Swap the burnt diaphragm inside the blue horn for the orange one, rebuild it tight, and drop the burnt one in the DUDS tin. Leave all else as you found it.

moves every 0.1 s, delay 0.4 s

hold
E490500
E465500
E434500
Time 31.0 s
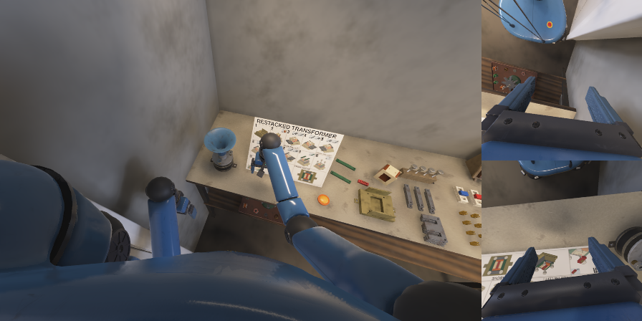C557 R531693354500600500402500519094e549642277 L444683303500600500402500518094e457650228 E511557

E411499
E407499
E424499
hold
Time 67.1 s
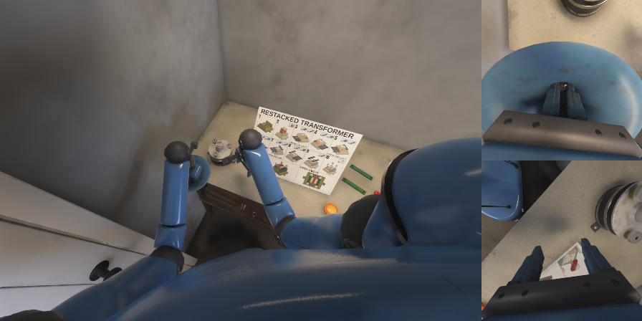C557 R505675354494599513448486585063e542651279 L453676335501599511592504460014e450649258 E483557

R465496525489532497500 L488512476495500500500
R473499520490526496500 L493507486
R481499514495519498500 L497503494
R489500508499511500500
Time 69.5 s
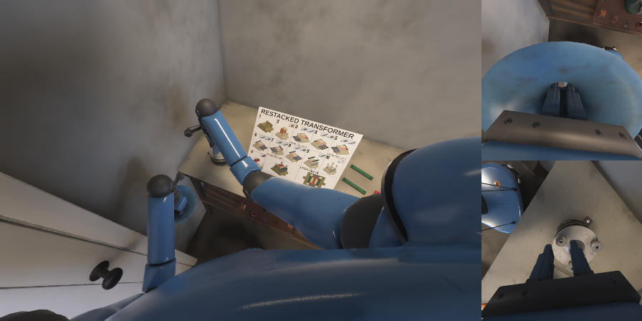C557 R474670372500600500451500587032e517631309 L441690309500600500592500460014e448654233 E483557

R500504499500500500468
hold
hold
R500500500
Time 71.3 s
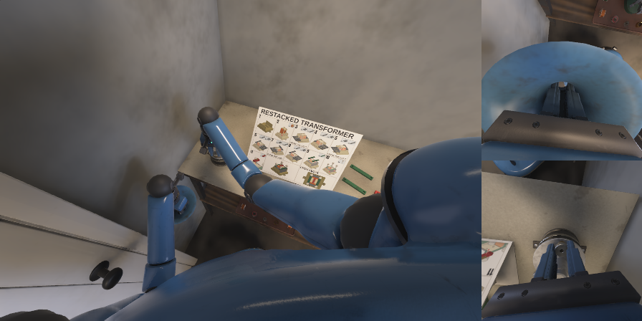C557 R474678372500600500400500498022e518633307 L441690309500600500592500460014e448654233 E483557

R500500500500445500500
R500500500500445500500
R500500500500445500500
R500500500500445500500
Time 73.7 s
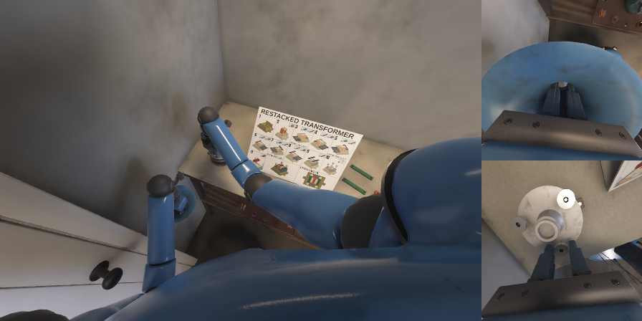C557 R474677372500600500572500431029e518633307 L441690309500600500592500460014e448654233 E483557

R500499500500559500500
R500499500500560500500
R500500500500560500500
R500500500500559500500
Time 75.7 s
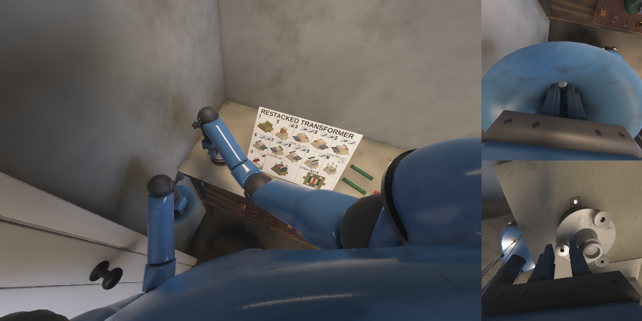C557 R474677372500600500549500587029e518633307 L441690309500600500592500460014e448654233 E483557

hold
hold
hold
R500499499500475500500
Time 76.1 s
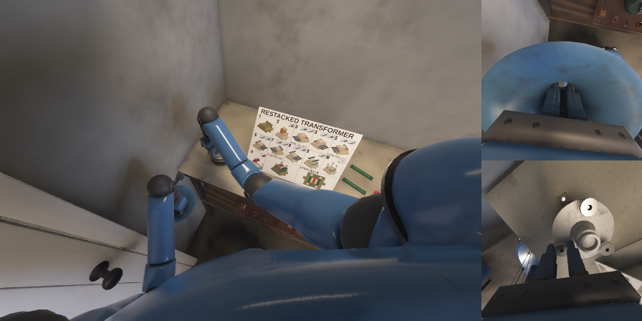C557 R474678372500600500568500573022e518633307 L441690309500600500592500460014e448654233 E483557

R500499500500450500500
R500499500500441500500
R500499500500441500500
R500499500500441500500
R500499499500441500500
R500499499500441500500
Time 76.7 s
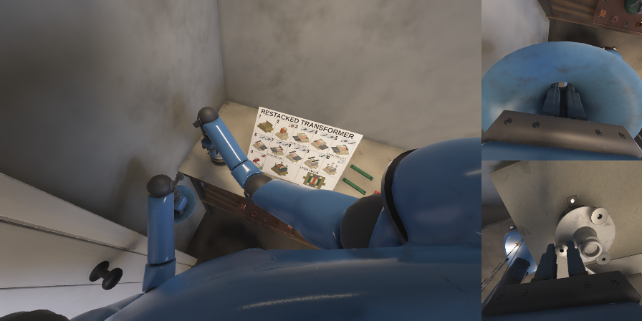C557 R474677372500600500537500593022e518633307 L441690309500600500592500460014e448654233 E483557

R500499499500440500500
R500499499500440500500
R500499499500441500500
R500499499500441500500
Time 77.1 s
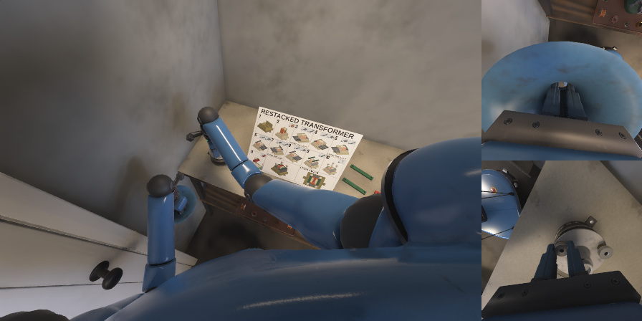C557 R474677372500600500451500587022e518633307 L441690309500600500592500460014e448654233 E483557

R500499499500440500500
R500499499500440500500
R500499499500441500500
R500499499500441500500
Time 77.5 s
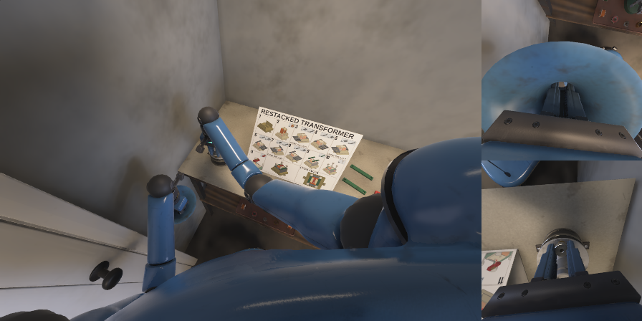C557 R474677372500600500401500516022e518633307 L441690309500600500592500460014e448654233 E483557

R500499499500440500500
R500499499500440500500
R500499499501441500500
R500499500501441500500
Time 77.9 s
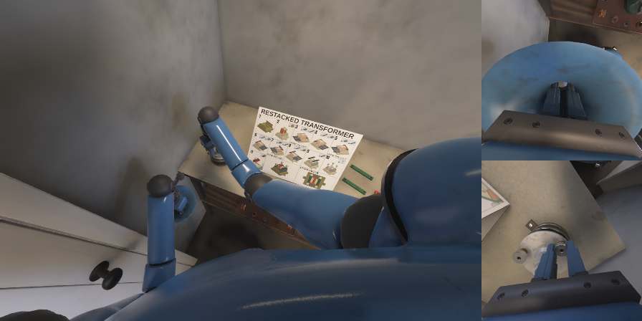C557 R474677372500600500426500433022e518633307 L441690309500600500592500460014e448653233 E483557

R500499500500440500500
R500499500500440500500
R500499500501440500500
R500499500501441500500
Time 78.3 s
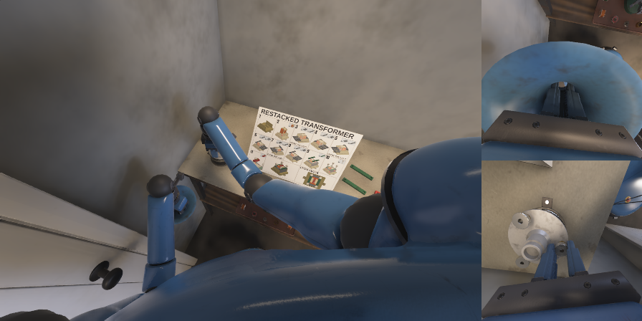C557 R474677372500600500507500400022e518633307 L441690309500600500592500460014e448653233 E483557

R500499500500441500510
R500499500500440500507
R500499500500445500500
R500500499500465500500
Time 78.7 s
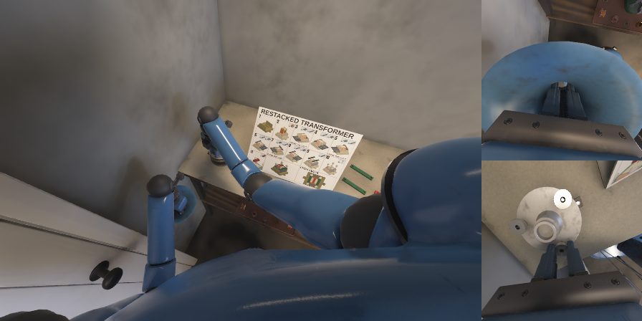C557 R474677372500600500583500444022e518633308 L441690309500600500592500460014e448654233 E483557

R500500499500491500500
R500500499500523500500
R500500499500548500500
R500500499500558500500
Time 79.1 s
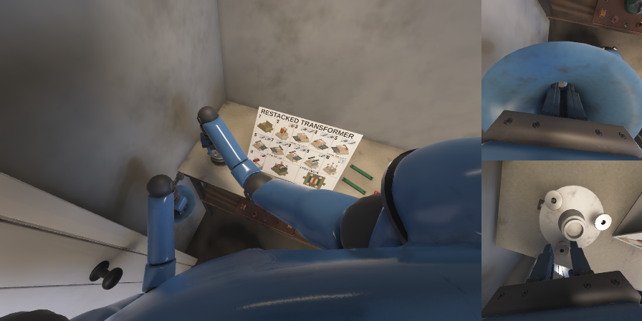C557 R474677372500600500596500527029e518633308 L441690309500600500592500460014e448654233 E483557

R500500499500559500500
R500499500500559500500
R500499500500559500500
R501499500500559500500
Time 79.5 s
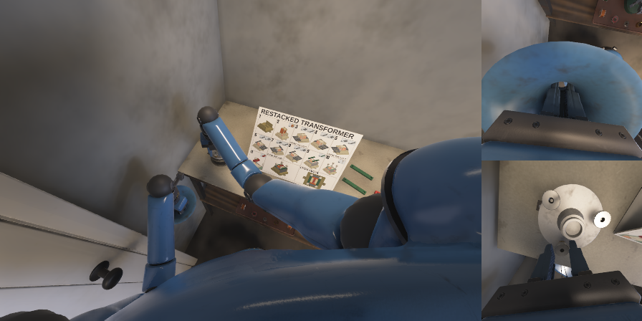C557 R473677372500600500600500502029e518633307 L441690309500600500592500460014e448654233 E483557

R501500500500559500500
R500500500500559500500
R500500500500559500500
R500500499500559500500
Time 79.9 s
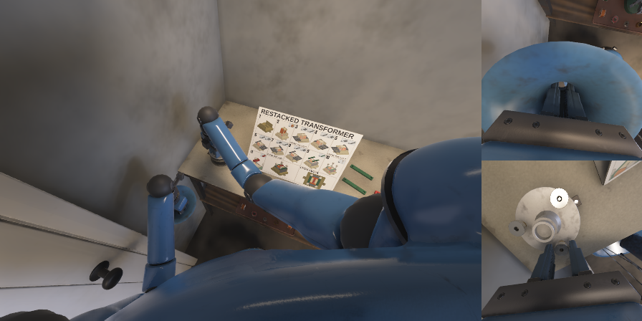C557 R473677372500600500564500423029e518633307 L441690309500600500592500460014e448654233 E483557

R500499499500559500500
R500499500500559500500
R500499500500559500500
R500500500500559500500
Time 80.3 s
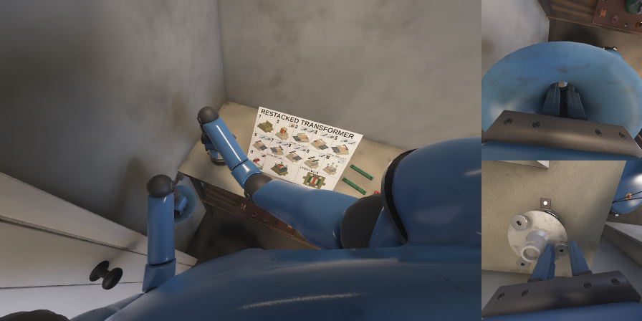C557 R474677372500600500480500402029e518633307 L441690309500600500592500460014e448654233 E483557

R500500500500559500500
R500500500500559500500
R500499500500560500500
R500499499500560501500
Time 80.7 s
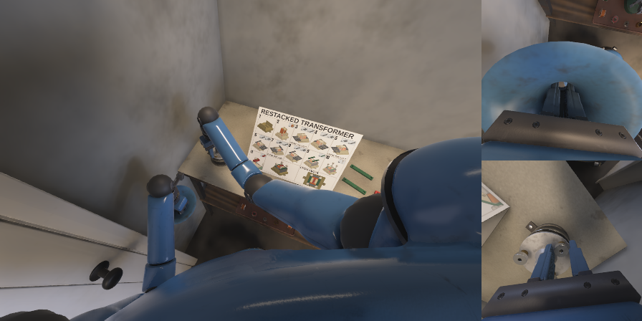C557 R474677372500600500411500454029e518633307 L441690309500600500592500460014e448654233 E483557

R500500499500559501500
R501500500500559500500
R500499500500559500500
R500500500500559500500
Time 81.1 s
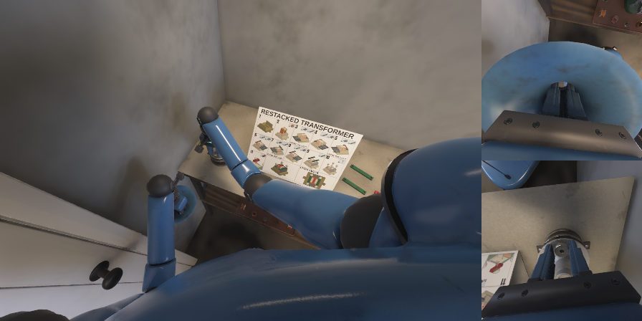C557 R474677372500600500409500540029e518633307 L441690309500600500592500460013e448654233 E483557

R500500500500559500500
R500499500500559500500
R500499500500555500471
R500500500500536500500
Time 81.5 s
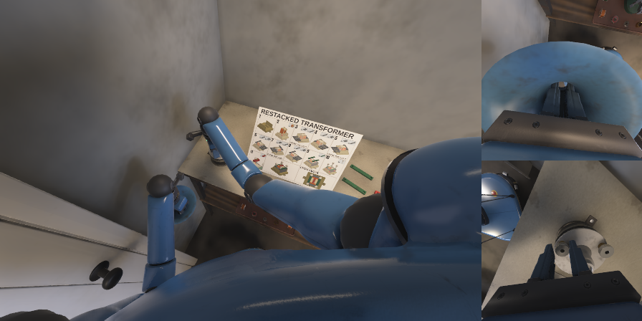C557 R474677372500600500474500597029e518633307 L441690309500600500592500460013e448654233 E483557

R500500500500515500500
R500500499500504500500
hold
hold
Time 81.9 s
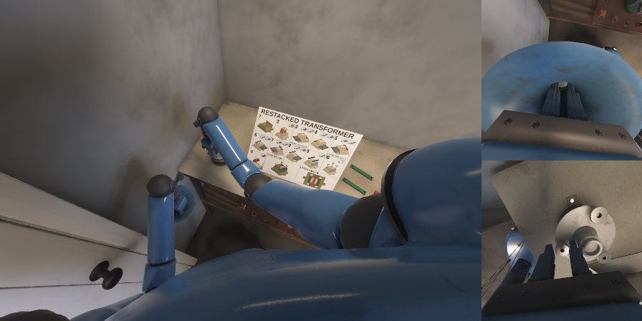C557 R473677372500600500557500582029e518633307 L441690309500600500592500460013e448654233 E483557

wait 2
R500500499500475500500
R500500499500450500500
R500500500500441500500
R500500500500441500500
